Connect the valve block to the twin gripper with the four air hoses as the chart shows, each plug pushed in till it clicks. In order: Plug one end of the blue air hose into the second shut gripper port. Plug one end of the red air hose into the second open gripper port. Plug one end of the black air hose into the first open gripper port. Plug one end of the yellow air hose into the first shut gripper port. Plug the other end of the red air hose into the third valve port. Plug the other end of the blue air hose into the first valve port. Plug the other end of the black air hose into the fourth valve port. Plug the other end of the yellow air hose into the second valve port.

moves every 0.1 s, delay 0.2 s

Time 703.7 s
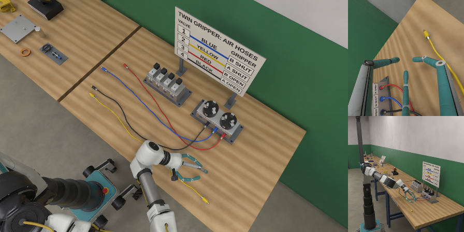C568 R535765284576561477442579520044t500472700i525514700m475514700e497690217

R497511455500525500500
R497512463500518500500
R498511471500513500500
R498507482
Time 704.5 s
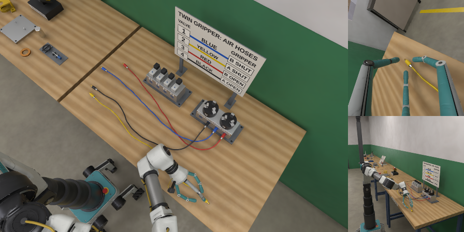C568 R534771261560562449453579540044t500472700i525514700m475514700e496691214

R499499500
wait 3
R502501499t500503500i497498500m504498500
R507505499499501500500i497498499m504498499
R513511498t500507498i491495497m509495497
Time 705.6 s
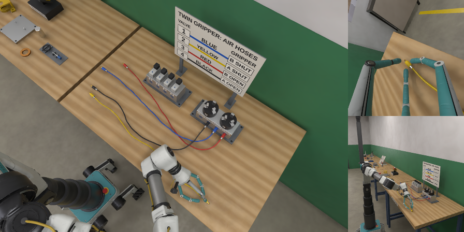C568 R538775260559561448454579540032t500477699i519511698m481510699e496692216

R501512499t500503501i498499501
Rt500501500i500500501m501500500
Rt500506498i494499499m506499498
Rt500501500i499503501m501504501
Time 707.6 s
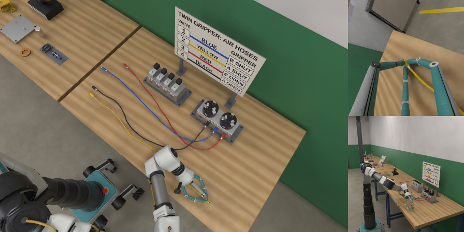C568 R539774260559562448454579541010t500490698i511503699m488504699e496692215

hold
Ri487497495
Rt500503499
hold
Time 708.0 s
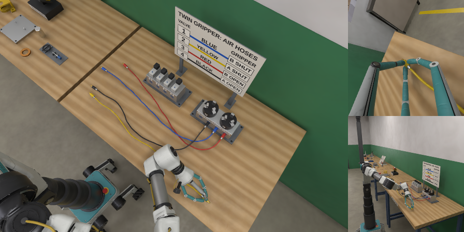C568 R539772260559562448454579541010t500490698i511503699m488504699e496691214

Rm514495494
R498497502500499500500
R497496506500496499500i487498496m514495495
R495493513500492499500m513496495
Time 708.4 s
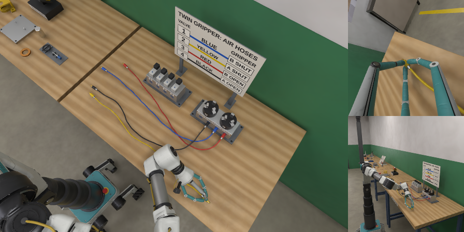C568 R539772260559562448454579541009t500490698i511503699m489504699e496691214

R493490522500486499500
R491487531500481499500e501496501
R490486537500477499500t500502500m514495495e502493503
R489487541500475499500e501496502
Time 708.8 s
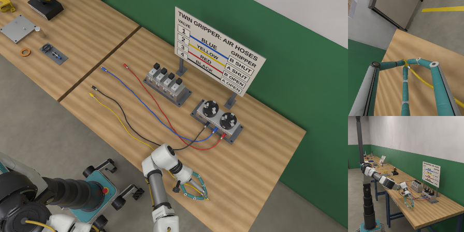C568 R538770265564561453451579537010t500490698i511504699m488505699e497691215

R489489543500475499500e501497501
R489491544500474499500i486498495e501497502
R489494544500474499500e501498502
R490496545500474499500
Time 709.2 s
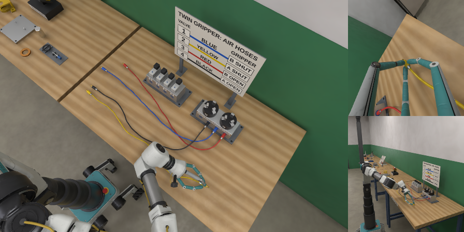C568 R536767279574560471444580523010t500490698i511504699m489504699e497690216

R490497545501474499500m514496495
R490497545501473499500
R490497545501473499500
R490498545500473499500i487499496
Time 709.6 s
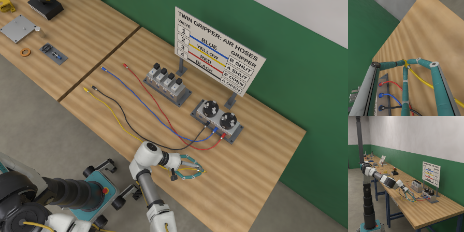C568 R534766294580560493441580507010t500490698i511504699m489505699e497690218

R491498545500474498500
R492498545500474498500
R492498545501474499500i486498495
R492497545501473499500
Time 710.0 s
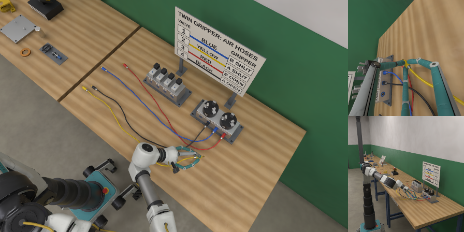C568 R531765310579559515442581490010t500490698i511504699m489505699e498690218

R492497545501473499500i486499495e500493496
R493497545500473499500e501491498
R493497546500473499500
R494498544500474499500m514496495
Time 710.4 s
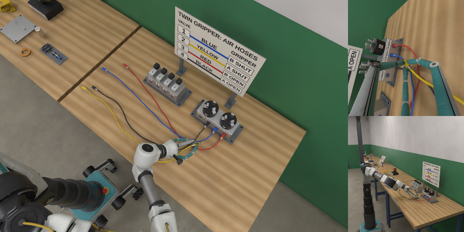C568 R529765325573558537448582475010t500491698i511504699m489505699e498688218

R495499541501476499500
R499503535501479499500
R504508530501482500500
R508512524500486500500
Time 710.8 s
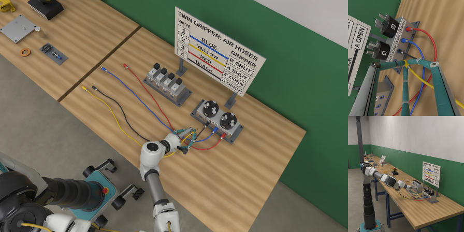C568 R527765340561557555457582462010t500491698i511505699m489505699e498687219

R510513519500489500500
R509510514500492500500
R507506510m515497494
R505502507
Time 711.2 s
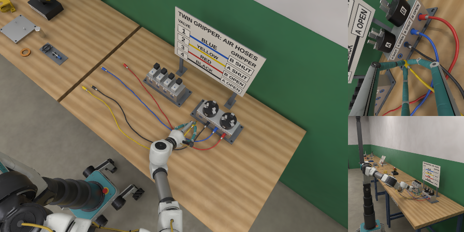C568 R529769348552557564464582456010t500491698i511505699m489505699e499688222

R502500505
R501499504
Rm514496495
R499498501
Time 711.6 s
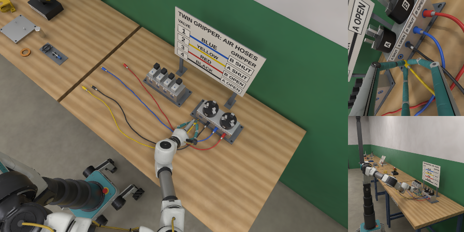C568 R530770351550557565465582455010t500491698i511505699m489505698e499688223

hold
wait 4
R501499501501500498500
R503499503502500497500
R505499505503500497500m514497495
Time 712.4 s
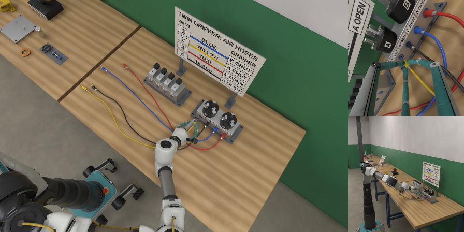C568 R531770351550557565465582455010t500491698i511505699m489505698e499688223

R506499507503501497500
R506498509
R505498509
R505497509
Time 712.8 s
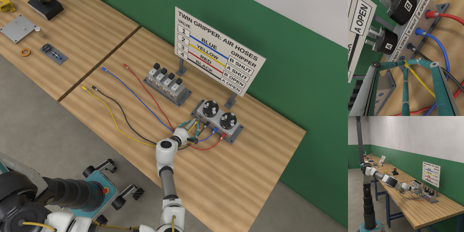C568 R533770353552554567467584458010t500491698i511505699m489505698e499690224

R504497507t500501500
hold
R503497504
hold
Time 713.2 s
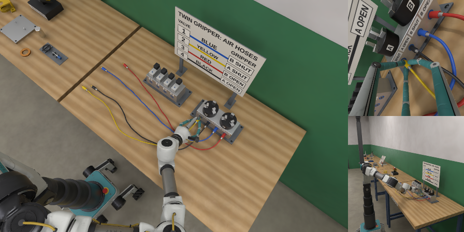C568 R534770355552553567467585458010t500492698i511506698m488506698e499691226

Ri486496495
Rm514495495
hold
Ri490497497m511496497
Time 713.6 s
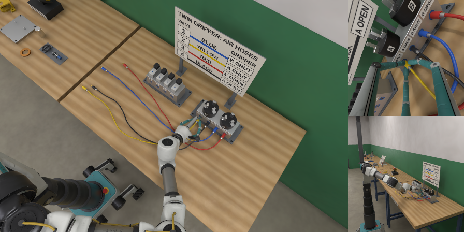C568 R534770355552553567467585458010t500492698i511506698m488507698e499691226

Ri496499499m504499499
Rt500499500i501500500m499500500
R500498502t500498500i501500500m499500500
Rt500497500i501501500m499501500
Rt500497500i502501500m499501500
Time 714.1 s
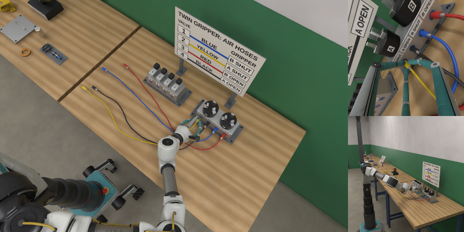C568 R535770355552553567467585458012t500491698i512507699m487507699e499691227

Rt500497500i503502500m497502500
Rt500497500
Rt500495500i501501500m499501500
Rt500495501
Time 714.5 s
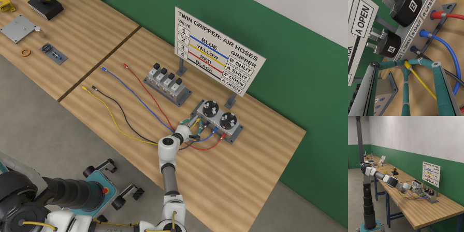C568 R535770356553553567468585458019t500487698i515509699m484509699e499691227

Ri501500500
R497499498499499501500i501500501m500500501
R494500495498499501500
R491501491497499502500
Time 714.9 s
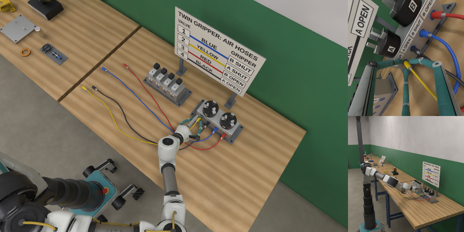C568 R535770356552553567467585458024t500482699i516509699m484510699e499691227

R489502489497500502500t500499500
R490501491497500502500
R492500494
hold
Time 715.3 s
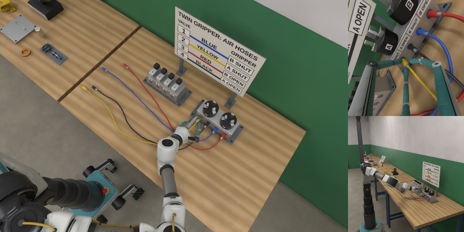C568 R532771353551556566466583456025t500481699i516509700m484510700e499689225

R497499498
hold
hold
Rt500504500i495498500m505497500
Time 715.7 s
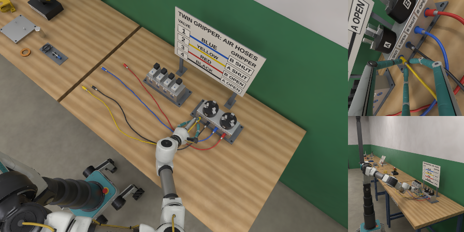C568 R531771352550557565465582455025t500481699i516509700m484510700e499689224

hold
Rt500504501i495497500m505497500
Rt500504500i495497500m505497500
Rt500505500i495497500m505497500
Rt500501500i495497500m505497500
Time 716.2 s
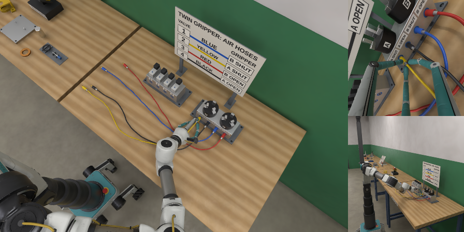C568 R531771352550557565465582455014t500485700i511506700m489506700e499689224

R500497501t500503499i496497498m504498498
R502496503t500510497i489493495m511494495
R504494506t500515495i483490492m517490492
R506493509t500512496i485491494m515491494
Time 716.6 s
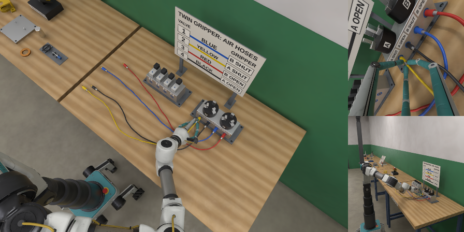C568 R531771352550557565465582455008t500488700i509505700m492505700e499689224

R508493512t500511496i483489493m516490493
R509493514t500512496i482488492m518488492
R509493514i481487492m519487492e502495511
R509493514t500510496m519487491
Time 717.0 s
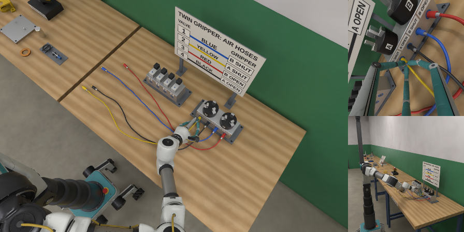C568 R533770353550557565465582454006t500493698i508507700m492506700e499688226

R508492512
hold
R506494509i481484491
R504496507i481483491
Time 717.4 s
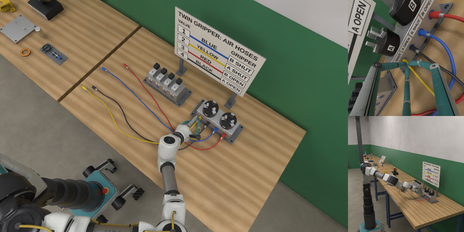C568 R534769354550558564465581454006t500497696i508511700m492509699e499686228

R502498504
R499500500
R497501498
R496501497
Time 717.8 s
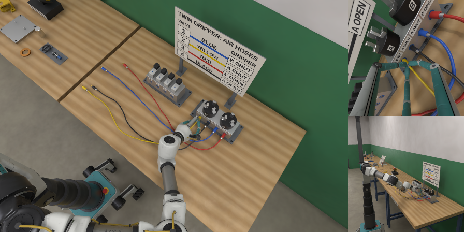C568 R533770354550558564465581454006t500496696i509509700m492508699e499687227

R496501497
hold
hold
Rt500506498i486492494m514492495
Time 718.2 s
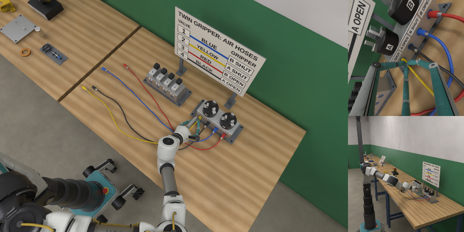C568 R533770354550557565465582455005t500492697i509505700m492504699e499688226

hold
R498498500
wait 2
Rt500506499i487493495m512494495
Rt500499500i495498497m504499497
Rt500493501i504503499m496504499
Rt500491501i507504500m493505500
Ri507505500m492505500
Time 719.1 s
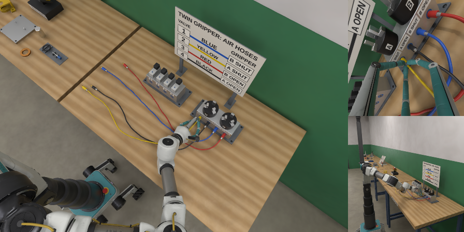C568 R533770353550557565465582455008t500490698i510505700m491504699e499688226

Ri504503500m496502500
R498496498500499500500t500496500i504503500m496503500
R495491494500498500500t500495500i504502500m496502500
R487483490499495500500t500495500i504502500m495503500
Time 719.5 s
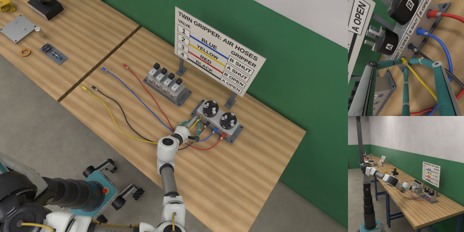C568 R533770353550557565465582455025t500481699i517510699m484509699e499688226

R474475486499491500500t500494500i505503500m494503500
R460475491499488500500t500495500
R447482502498485500500
R438490514498484500500
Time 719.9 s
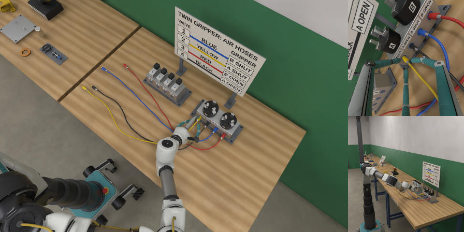C568 R528766351546558567468582452040t500473699i523513699m477513699e499684219

R433495523498483500500i501500500
R432498528498483500500
R432498530498483501500e504499527
R434499533498483501500e505496532
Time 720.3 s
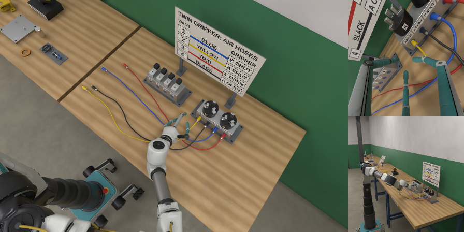C568 R509762355535559573477581446044t500472699i524514699m476514699e499683222

R435499537498483501500
R437499540498482500500
R439499542498482500500
R441498545498482500500
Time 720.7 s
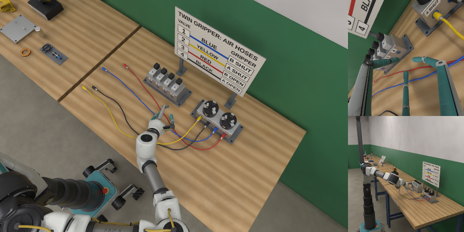C568 R488763365521561577486580441044t500472699i525514699m475514699e500682233

R443498548498483500500
R446499551498483500500
R448499554498483500500
R451499556498483500500
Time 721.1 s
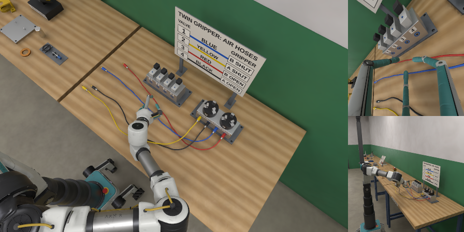C568 R469763379506562578498578438044t500472699i525514699m475514699e500681250

R454498559498483500500
R456498561498483501500
R459498563499483501500
R461498565499484501500
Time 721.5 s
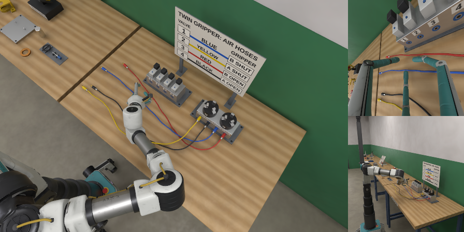C568 R454763396492564576509577437044t500472699i525514699m475514699e495677271

R464498566499484500500
R467498567498485500500
R470499567498485500500
R478503563499486500500
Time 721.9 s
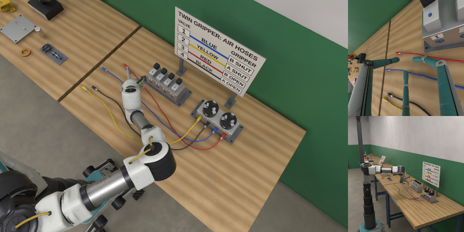C568 R441763416478565573520576438044t500472699i525514699m475514699e485673292

R489511554499486500500
R500516542499487499500
R506517529499489499500
R506512518
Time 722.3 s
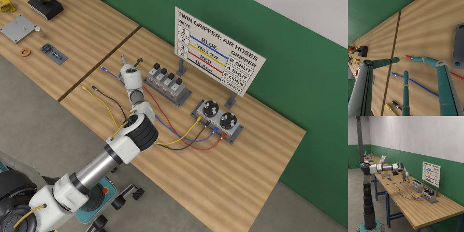C568 R434766435467567567529575440044t500472699i525514699m475514699e469672310

R504508509500496500500
Re495514503
R500501501
hold
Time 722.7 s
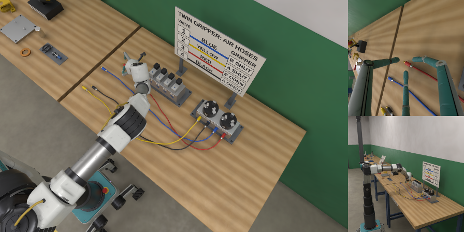C568 R436770441462567563534574442044t500472699i525514699m475514699e463677314

hold
hold
hold
hold
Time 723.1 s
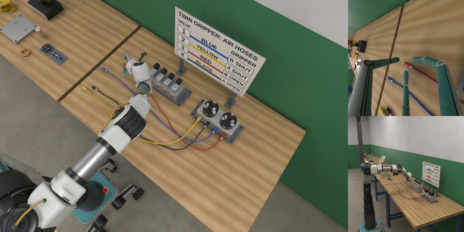C568 R436771441461567563534574442044t500472699i525514699m475514699e463678314

hold
R499500499
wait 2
R495503501t500505500i496498500m504498500
R491506503
R485512505500499500500t500504500i496498500m504498500e490521505
R482517507t500503499i495497499m504498499e487528506
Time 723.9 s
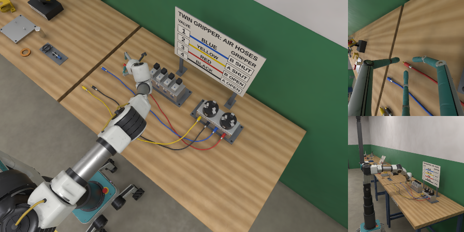C568 R436771441461567563534574442038t500475699i523513699m478513699e463679314

R483520506501499500500t500501500i499500500m501500500e488533505
R488519505t500503499i496498499m504498499e489532504
R493516503t500500501i499500501m500500501e492527500
R497512501500500500500i500500501e493521500
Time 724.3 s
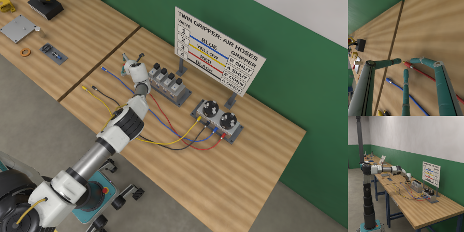C568 R431776443461567563535574443031t500478699i519511699m481511699e460687316

Rt500504499i495497499m504497499
Rt500510497i489495497m511495497
Rt500510497i488496496m512496496
Rt500507499i491497498m509497498
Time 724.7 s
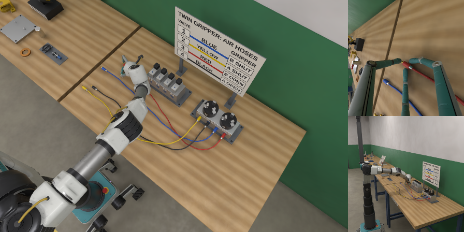C568 R431780444461567563535575443021t500482698i514506698m484506698e459691315

Rt500494503i505506503m496506503
Rt500497501i499502501m501503501
Rt500503499i493499498m507499499
Rt500508497i490497497m510497497
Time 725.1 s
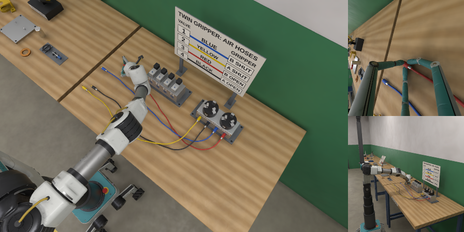C568 R431780444461566563535575443016t500484699i512504698m487505698e458691315

hold
Rt500505499i489497497m510498497
hold
R498497499t500504499
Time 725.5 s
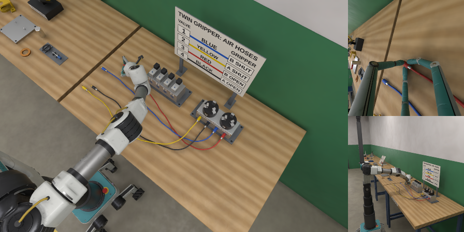C568 R431780444461567563535575443011t500488697i511503698m488504698e458692315

R499491499m511498497e503498498
R499483498e507493496
R500475498m511497497e510489495
R501474497i489497496m511496496
R500480498t500502500
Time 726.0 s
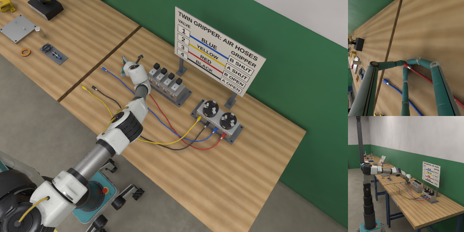C568 R431778443461567563535575443011t500489697i511503698m488505698e460689314

hold
R499494499i488498496
hold
hold
